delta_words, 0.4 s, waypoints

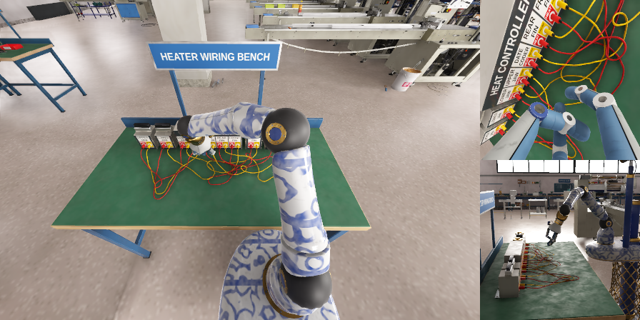R -163 544 541, 1 89 46, 1 46 -89, 26, tips 0 28 102, 15 8 146, -15 8 146. Base. Head 0 49. Camera 711, 0 75 66, 100 0 0

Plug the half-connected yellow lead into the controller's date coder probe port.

R away 1 tipaway 0 close 15t500459540i504502500m496503500 B500500500
